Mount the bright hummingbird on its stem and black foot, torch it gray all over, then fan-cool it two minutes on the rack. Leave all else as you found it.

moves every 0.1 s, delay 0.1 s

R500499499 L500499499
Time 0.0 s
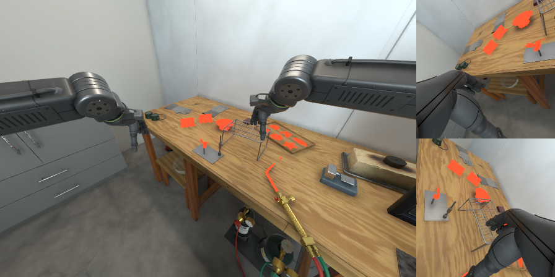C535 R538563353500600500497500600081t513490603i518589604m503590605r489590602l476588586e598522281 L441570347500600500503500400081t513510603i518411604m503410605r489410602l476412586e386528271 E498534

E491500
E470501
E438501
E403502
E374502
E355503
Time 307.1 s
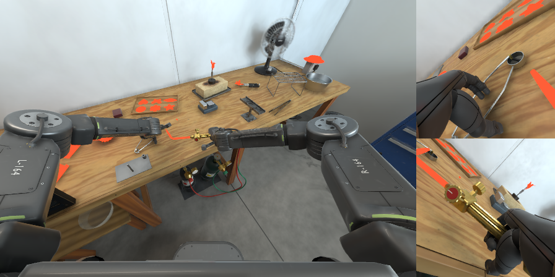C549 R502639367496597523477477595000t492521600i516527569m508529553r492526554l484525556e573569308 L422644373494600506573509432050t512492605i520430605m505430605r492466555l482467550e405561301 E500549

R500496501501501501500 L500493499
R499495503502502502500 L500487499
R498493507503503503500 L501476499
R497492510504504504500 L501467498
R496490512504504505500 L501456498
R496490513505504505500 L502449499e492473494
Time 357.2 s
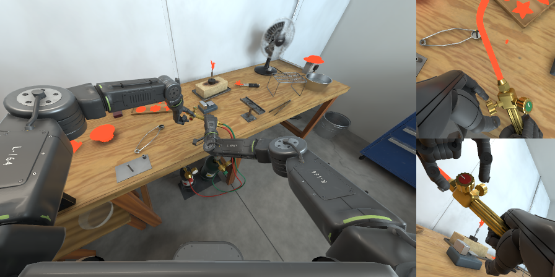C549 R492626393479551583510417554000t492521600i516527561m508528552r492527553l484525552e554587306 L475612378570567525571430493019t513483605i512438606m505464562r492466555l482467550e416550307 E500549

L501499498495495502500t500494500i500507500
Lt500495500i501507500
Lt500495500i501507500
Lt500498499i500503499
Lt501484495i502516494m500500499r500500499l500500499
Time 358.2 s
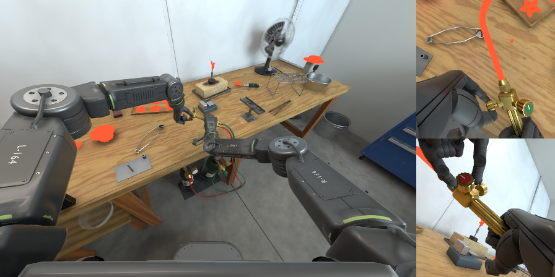C549 R492626393479551583510417554000t492521600i516527561m508528552r492527553l484525552e554587306 L475612378567570525572431500006t513474604i513448605m505464559r492466552l482467548e418550308 E500549

L500499499500500499500m500500497r500500498l500500498
L499499499499499493500
L499500499498499486500m500500497r500500498l500500498
L498501499497498480500
L498502498496498477500
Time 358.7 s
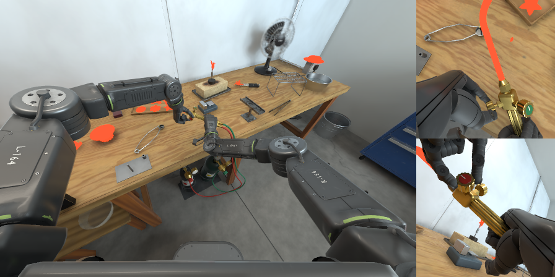C549 R492626393479551583510417554000t492521600i516527561m508528552r492527553l484525552e554587306 L475612378572565524566425502006t513474604i513448605m506463555r492466549l482467545e415553307 E500549

L498502498496498476500i508535479m500499499r500499499l500499499
L499501498496498475500
L499501499496497475500
L499502498496497475500t507462479m500499499r499499499l500499499
L500503499496498475500
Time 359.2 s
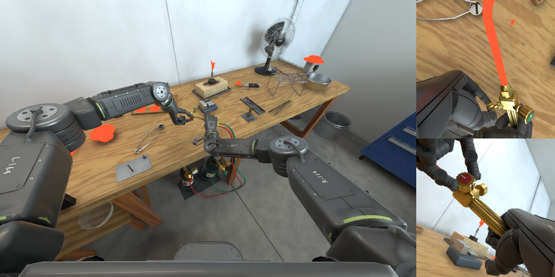C549 R493626393479551583510417554000t492521600i516527561m508528552r492527553l484525552e554587306 L475612378587544524543410507006t512475604i513449605m506463553r492466548l482466544e410560304 E500549

L500503498496498475500
L501503498496498475500e496526494
Rt501499501i500500498 L501503498496498475500t504474484i506526482r500499499
Ri500500497r499502498l501501499 L500502498496498476500
Ri500500496r499502497l501501498 L500501499497498479500t502504504i499495503m500502510r500502508l501502507
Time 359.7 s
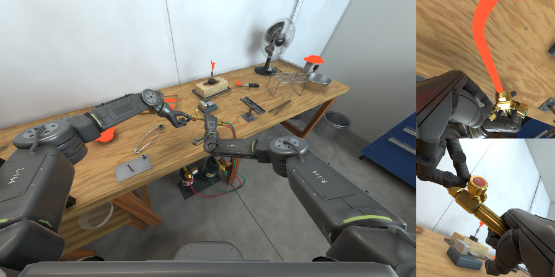C549 R492626393478551583510417554000t492521600i516527560m508529552r492528551l484526551e554587306 L475612378596515525512402514000t511463600i515458602m506462552r491465547l482465543e406570301 E500549

Ri500500496l501501498 L500501499498498486500t505507506i498491506
Ri500500496r499502497l501501498 Lt504507506i497489507r500501507
Ri500500496 L501499498t506504504i499496503l500500502
Lt506502501i500498500m500500499r500499499l500500499
Lt506501501i500500499m500500498r500500498l500500498
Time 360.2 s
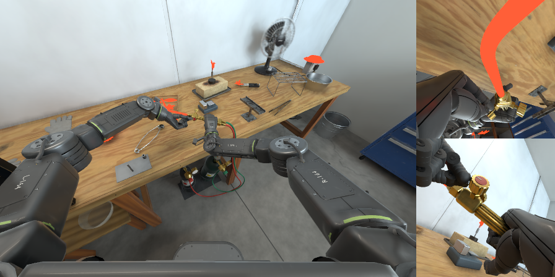C549 R492626393479551583510417554000t493520601i517528556m508529551r491528549l483527549e554587306 L475612378596498527493402516000t507459602i515461604m506464562r491466555l482467550e406576299 E500549

R501498498 L501499498i501500501m500500497r500500497
Ll501499498
Lt505502501m500500498r500499498
Li500499501m500500498l500499499
Ll500500499
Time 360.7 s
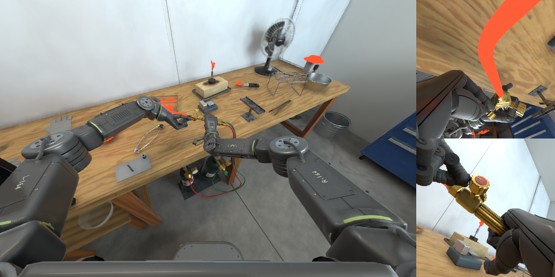C549 R493626393479551583510417554000t493520601i517528555m508529551r491528549l483527548e554587306 L475612378596498527493402516000t508458602i516462604m506463559r492466552l482467547e406576299 E500549

Lt506487494i503513493
L500499499t507482491i504518489m500500498r500500499l500500499
L497499498t510470480i508529477r500499498l500499499
L494498496i506523481m500500498l500499498
L489498494t509475484i504518485m500500498r500500498
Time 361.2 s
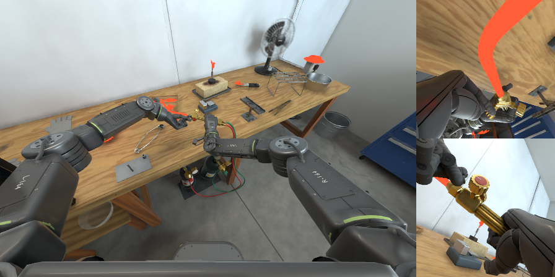C549 R493626393479551583510417554000t493520601i517528555m508529551r491528549l483527548e554587306 L474612378596498527493402516000t508451598i518476596m506462557r492465550l482466546e406576299 E500549

L485498492t509480487i501506495m500500498r500499498l500499498
L482498488t507484490i501503498m500500498r500499498
L480497485t504507504i498485510m500499498r500499498l500499498
L479495482t503508504i499484510m500499498r500499498
L479494480t502510504i499484508m500500498l500499498
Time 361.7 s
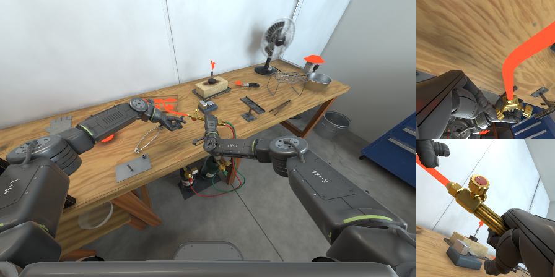C549 R493626393479551583510417554000t493520601i517528555m508529551r491528549l483527548e554587306 L468612375596498527493402516000t508451598i517474598m505458556r492464547l481464543e401575296 E500549

L482494481t502510504i500487506m500503500r500500501l501501501
L486495484t502508503i500492503m500505501r500502503l501502503
L491496489t503504501i501495502m500504502r500502503
Lt503504501i501495502m500502502r500501503l500501503
Lt503503501i501496502
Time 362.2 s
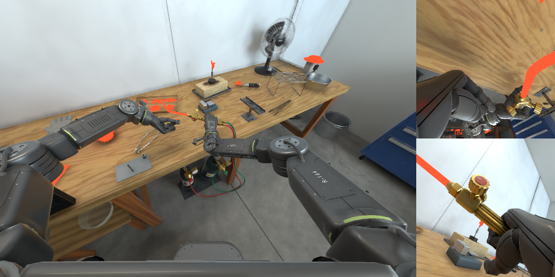C549 R493626393479551583510417554000t493520601i517528555m508529551r491528549l483527548e555587306 L462610369596498527493402516000t508458600i517465603m505463556r492465550l482466545e393574290 E500549

hold
L501499498
Lt502503502i501496502m500500501r500500501
Lt502503501l501500501
Rt499495500i500506502m496506503r501505500l500504499 Lt502503501m500500502
Rt502508500r502506502l500504501 Lt502503501i500496501r500501501l500500501
Rt506524498i500506502m496507503r502506503l500505501
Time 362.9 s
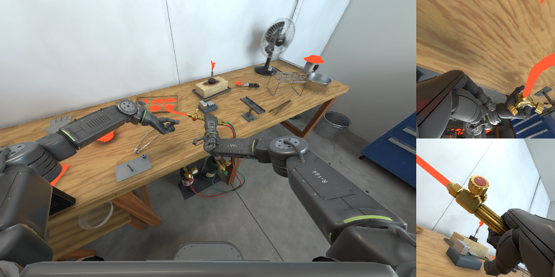C549 R493626393479551583510417554000t492519601i517531556m505531553r492530550l483528549e554587306 L462610369596498527493402516000t508459601i518463604m505463559r492465552l482466547e393574290 E500549

Rt511532492i500506501m498507503r501506501l500504500 Lt502502501i501497501
Rt514532486i500504499m499506501r499504498l500503497
Rt516529480i500501495m500504498r498502495l500501494
Rt514524479i500500493m502501494r497501493l500500493
Ri500500495m503500494r496501493 Lm500500499
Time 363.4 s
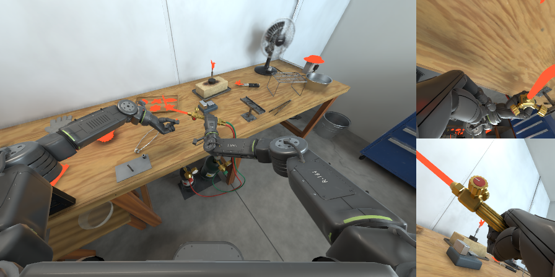C549 R493626393479551583510417554000t507552592i517536557m503537558r492532551l483531549e554587306 L462610369596498527493402516000t508460601i518464603m505463559r492466552l482466547e393574290 E500549

Rm503500494r496501493
Rt505516484m503500494r497502494l500502497
Rm502499494r499503496
hold
hold
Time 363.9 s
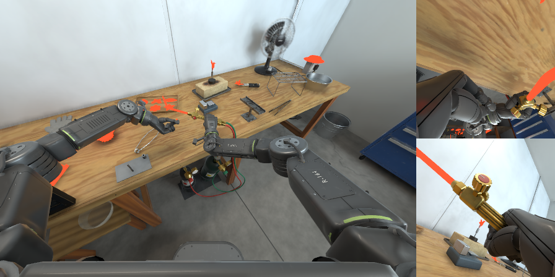C549 R493626393479551583510417554000t512555588i517536556m506536556r490530547l482529546e554587306 L462610369596498527493402516000t508460601i518464603m505463558r492466552l482466547e393574290 E500549

hold
hold
hold
R501498499500500498500 L502504501497498501500i501496502
R501498499501499496500 L503509504495497502500t501507502i500491503m500500501
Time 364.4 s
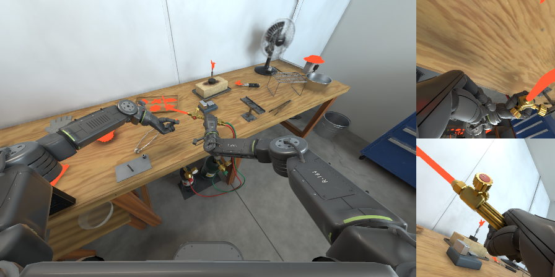C549 R493626393479551583510417554000t512555588i517536556m507536556r490530547l482529546e554587306 L462610369596498527493402516000t508460601i518464603m505463558r492466552l482466547e393574290 E500549

R501497500503499492500 L505514508492495504500t501518502i499482504m500501503r500500502l500500501
R501497500504499489500 L508515510491495507500t501524502i498477503m500500504l501501502
R500497500504499487500 L509510510493497511500t502518501i498482501m500500503l501501502
R500497500504499486500 L511503508497500516500i498490499r500500502l500500501
R501497500504498486500 L511496506500503519500l500500501
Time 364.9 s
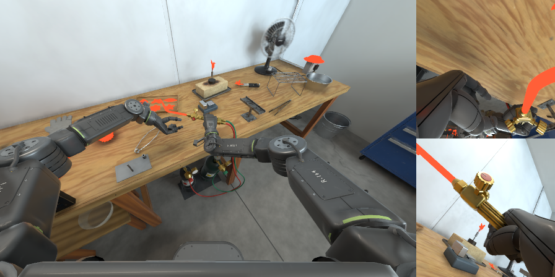C549 R493626393484550585500414551000t512556588i518537556m507535555r490530547l482529546e554586306 L464616372595508531499403526019t510482604i516439607m505463562r492466554l482467549e397574293 E500549

R501497500505498486500 L512493505501505521500t501501500i498499499e519474519
R501497500505498486500 L512491504502505521500
R501497501504499486500 L512491505502505521500
R501498500503499488500 L511492503502505518500t501499501
R500498500503499490500 L508494503502504515500i499501500
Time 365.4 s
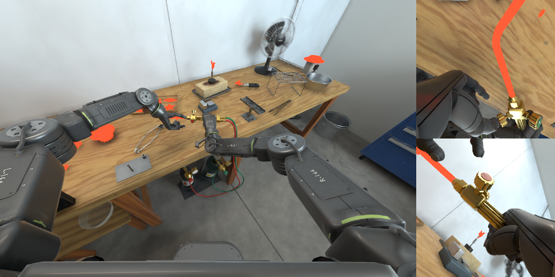C549 R493625394492546588481412544000t512556588i518537556m507535555r490530547l482529546e553585307 L468614375591534525529407523021t511484604i514437606m505463562r492466556l482467550e404564301 E500549

L505496501i499501499
Lt501499500
L502498499500500502500
R501498498
hold
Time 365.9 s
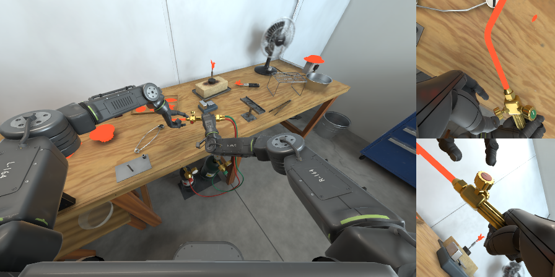C549 R493625394494545589476412542000t512556588i518537556m507535555r490530547l482529546e553585307 L469614375588541524536409522019t512483604i513438605m505463562r492466556l482467550e407561302 E500549

hold
hold
L505500499499500501500
L509501499497499502500
L513502499496499503500
L515503499495499503500
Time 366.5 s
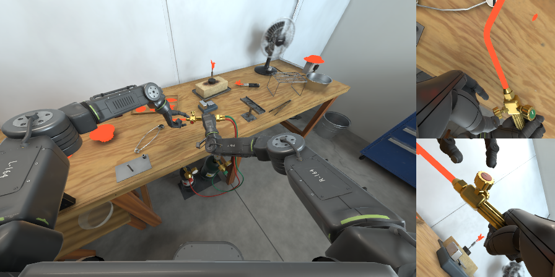C549 R493625394494545589476413542000t512556588i518537556m507535555r490530547l482529546e553585307 L471614375588542523537410523019t512483604i513438605m505463562r492466556l482467550e409561303 E500549

L515503499495499503500
L515503500495498503500
L511502499496499502500
hold
hold
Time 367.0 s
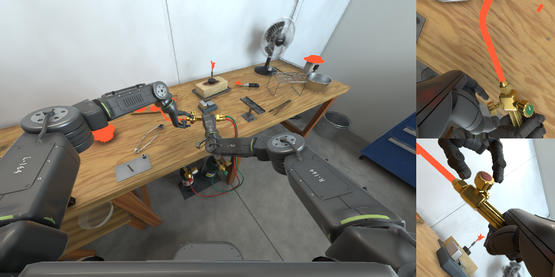C549 R493625394494545589476413542000t512556588i518537556m507535555r490530547l482529546e553585307 L475615376586547522540413529019t512483604i513438605m505463562r492466556l482467550e414561306 E500549

hold
hold
Lt500496500i499504500
hold
Lt500496500i500504500
Lt500496500i500505500
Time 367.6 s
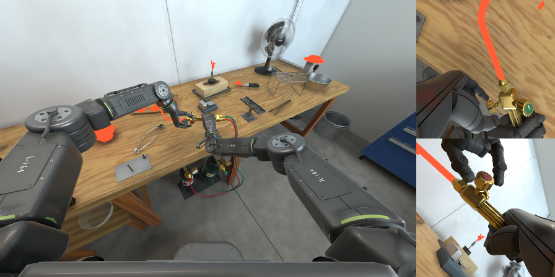C549 R493625394494545589476413542000t512556588i518537556m507535555r490530547l482529546e553585307 L476616376586547521540414530015t512480604i512441605m505463562r492466556l482467550e415561306 E500549

Lt500496500i500505500
Lt500496500i500505500
Lt500496500i500501500
Lt500494499i501508498r500500499
Lt502480492i504522491m500500498r500500498l500500498
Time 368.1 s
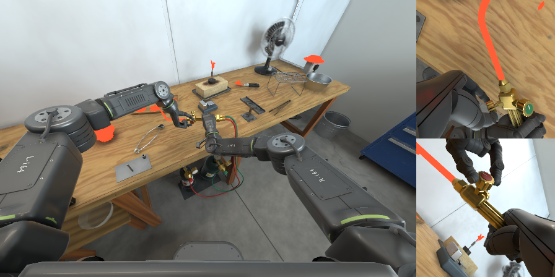C549 R493625394494545589476413542000t512556588i518537556m507535555r490530547l482529546e553585307 L476616376586547521540414530009t513476605i512445606m505463562r492466556l482467550e415561306 E500549

Lt504468484i507533482m500500497r500500497
Lt505465481i508535479l501500498
Lt505465481i508535479m500500497r500500498l501499498
Lr500500498
Lm500500497r500500498l500500498
Lr500500498l500500498
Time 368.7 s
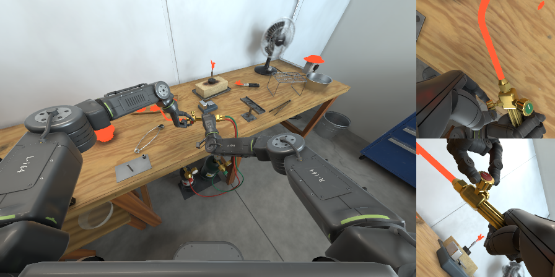C549 R493625394494545589476413542000t512556588i518537556m507535555r490530547l482529546e553585307 L476616376586547521540413530006t513473604i513447605m505463558r492466552l483466547e415561306 E500549

hold
Lm500500498r500500498l500500498
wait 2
L501497499m500500498r499499499l500499499
L502496500
L503494500
L503494500
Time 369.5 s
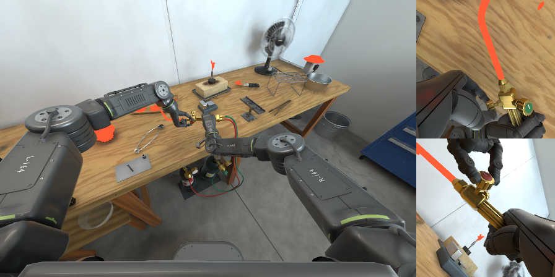C549 R493625394494545589476413542000t512556587i518537556m507535555r490530547l482529546e553585307 L476615376586547521540414530006t513473604i513447605m506463554r491466548l482466543e415561306 E500549

L503494500i508536479m500499499r500499499l500499499
hold
Lt504468483r500499499
hold
hold
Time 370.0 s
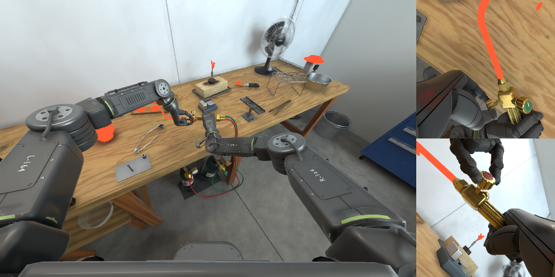C549 R493625394494545589477413543000t512556587i518537555m507535554r490530547l482529546e553585307 L476614376585547521540414531006t513472603i513446605m506462552r491465547l482465542e416561307 E500549

L500502497
L498506496
L496509495
L496509495
R500497499500500499500 L496507496
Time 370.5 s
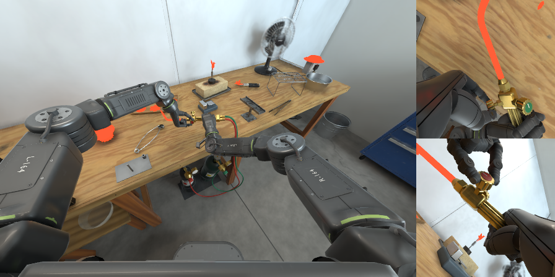C549 R493625394494545589476413543000t512556587i518537556m507535555r490530547l482529546e553585307 L476616376586547521540413530006t513473604i513446605m506462552r491464547l482465542e415562306 E500549

Lt505466482r500499500
hold
Lt506464480i507533480
hold
R501497498
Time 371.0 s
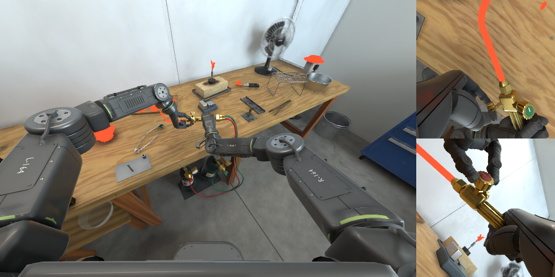C549 R493625394495544590475413542000t512556587i518537556m507535555r490530547l482529546e552585307 L475617375586547521540413530007t512476604i513450605m506462552r492464547l482465542e414562306 E500549

hold
Lt507463480i507531481
hold
hold
Li507531481l501503503
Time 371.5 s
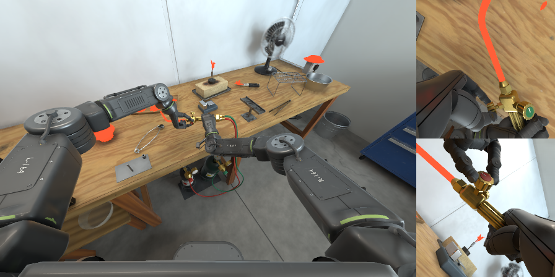C549 R493625394495544590475413541000t512556587i518537556m507535555r490530547l482529546e552585307 L475617375586547521540413530007t512476604i513450605m506462552r492464547l482465542e414562306 E500549

hold
Ll502502503
Ll501501501
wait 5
L499502497
L499504497
hold
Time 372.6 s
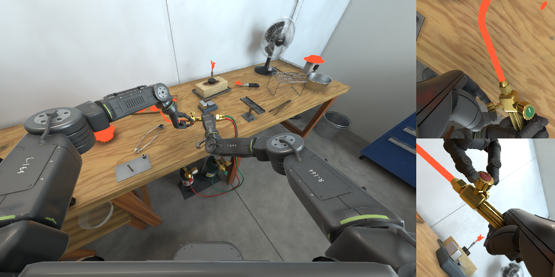C549 R493625394495544590475413542000t512556587i518537556m507535555r490530547l482529546e552585307 L475617375586547521540413530007t512476604i513450605m506462552r491463547l483468545e414562306 E500549

L499503497
hold
hold
Li503515495
Li503514494
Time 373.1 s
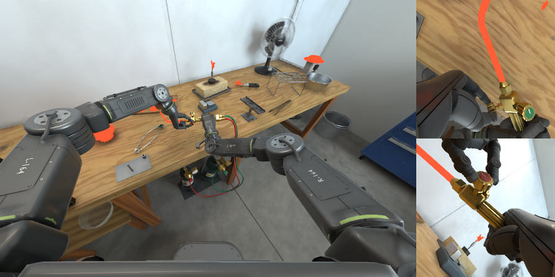C549 R493625394495544590475412541000t512556587i518537556m507535555r490530547l482529546e552585307 L475618375586547521540413530007t511476604i513451604m506462552r491463547l483468545e414563306 E500549

hold
Lt507466481i502518492
Lt507468482
Lt507469483
hold
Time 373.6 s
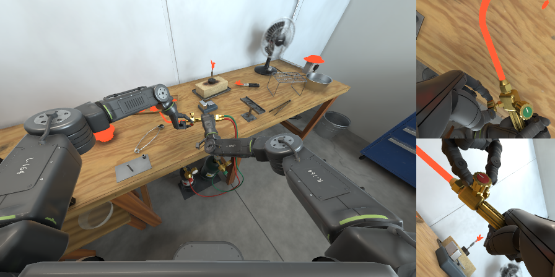C549 R493625394496543590475412541000t512556588i518537556m507535555r490530548l482530547e552585307 L475618375586547521540413530005t512472603i519447606m506462552r491463547l483468545e414563306 E500549

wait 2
Lt504478491i497514494m500501510r500503508l500499505
Lt503480494i497517493m500501508r500502506l500499503
Lt505467484i500529484m500500503r500501502l500499500
Lt507461479i503532481m500500497r500500498
Rt512514487m497498498r502503503 Lt508460477r500500498
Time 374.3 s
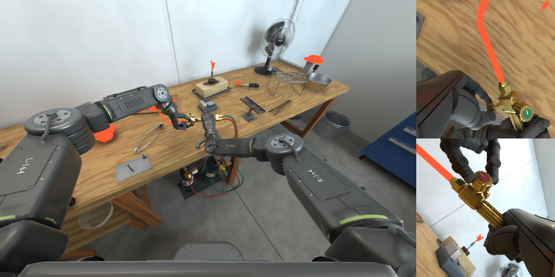C549 R493625394495544590475412541000t512556587i518537556m507535555r490530548l482530547e552585307 L475618375586547521540413530005t509474604i515449604m506463559r492466552l482467547e414563306 E500549

Rm497497497r503504504 Lm500500497r500500498l500500498
Rt511514487m496497496r502505504 Li505530482r500500498
Rt507514486m496499496r501505502 Lt508478487i503519488m500500498r500500498l500499498
Rm498501498r500504499 Lt507485492i502510495m500500498r500499498
Rt503514486m501504500r499502494 Lt504513509i497484510m500501507r500500506l500500505
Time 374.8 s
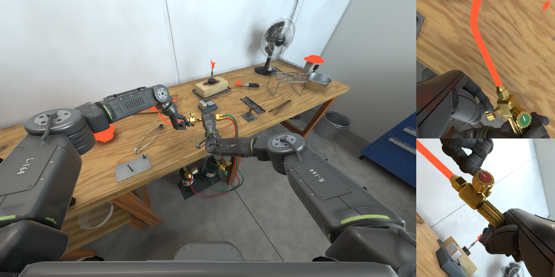C549 R493625394494545589476413542000t522556587i517537556m502532552r493534554l482530547e553585307 L475619375586547521540414530000t509453596i517468596m506462555r492466549l482467545e414563306 E500549

Lt504512508i497486509
Rt503513486m503503503r497498494 Lt504510506i497489507
Rm503504503r497498494 Lt505508504i498492505
Rt502513487m503505503r496499493 Li499494503
Rm502504500r498501493 Lt507492496i501506496m499500500r500500499l501500499
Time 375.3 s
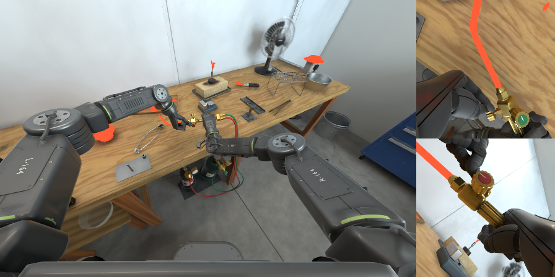C549 R493625394493545589475413542000t526558585i517537556m506535556r490530549l482530547e553585307 L474618375586547521540414530000t507456601i515465602m506463561r492466555l482467550e413563305 E500549

Rm500502497r500502495 L501498498t507495498i501504498
Rm498499494r502504497 L497495497t506508502i499491502
L496490497t504523504i497477505m500500501r500500501l500500501
L496486498t504527504i497473505
Rt500511489i500500497m498498499r500503503 L498485499t504526504i497475504
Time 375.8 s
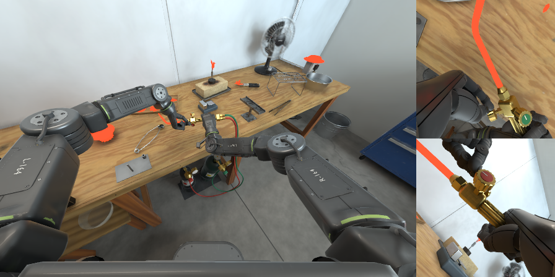C549 R493625394494545589476413542000t527559585i517537556m505535554r492530548l482529547e553585307 L473616374586547521540414530000t510469603i515450605m505463562r492466555l482467550e412562305 E500549

Rm498498499r500505504 Lt503516502m500500501
Ri500501496m498498498r500506503
Rm500499498 L500497499
Rm501501498r500504498
Rm503503498r499501494
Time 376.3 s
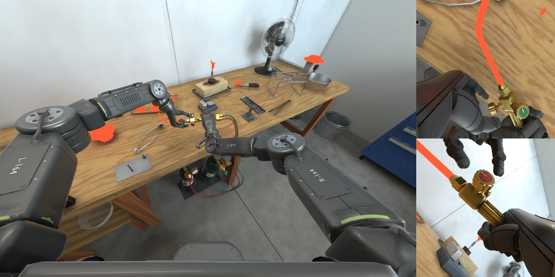C549 R493625394494545589476413542000t529561582i517537556m504532553r492534553l482529547e553585307 L473614375586547521540414530022t513485605i513437605m505463562r492466555l482467550e412561305 E500549

Lt500499500
Rm500502501r500498495
Rm499502502r500498494
Rm498503502r500499493
Rm498503500r499501493
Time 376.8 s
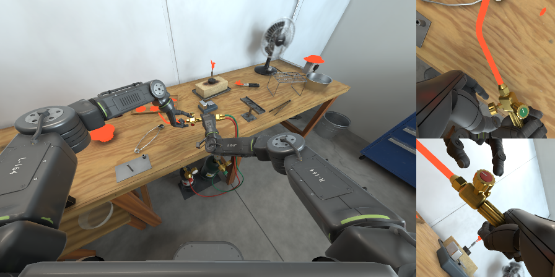C549 R493625394494545589476413542000t529561582i517537555m505534555r492530549l482529547e553585307 L473614375586547521540414530021t513484605i513437605m505463562r492466555l482467550e412561305 E500549

Rt491491511r499503496
Rt489477518m500501497r499504499
Rt488479515m502500495r500505502
Rt490486509m504499494r500506503
Rt494494504m504499494r500506503
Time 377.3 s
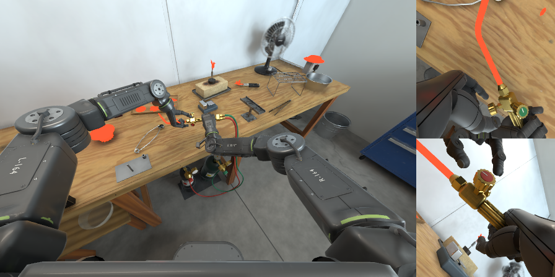C549 R493625394494545589476413542000t518541599i517536555m504534554r492530549l482529547e553585307 L473614375586547521540414530021t513484605i513437605m505463562r492466555l482467550e412561305 E500549

Rt497497502m503499494r499506502
Ri500502496m501500496
Rt499499501m498502499r499503497
hold
hold
Rt500499500m498504504r501497495
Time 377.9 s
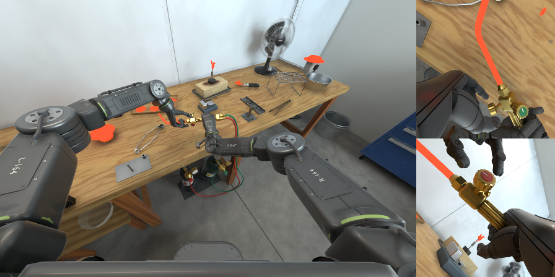C549 R493625394494545589476413542000t513536603i517536554m506532551r491533553l482529547e553585307 L473614375586547521540414530021t513484605i513437605m505463562r492466555l482467550e412561305 E500549

Rm497505504
Rm497505504r501498494
Rm499504502r500501493
Rm500502499
Rm503499495r499503497
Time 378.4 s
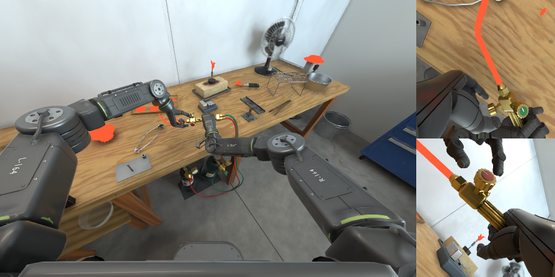C549 R493625394494545589476413542000t513536603i517536554m503537557r492529548l482529546e553585307 L473614375586547521540414530021t513484605i513437605m505463562r492466555l482467550e412561305 E500549

hold
Rm502496497r499503503
Rm501496496r499505503
Rr499506503
Rt500501500m499499496r499506502
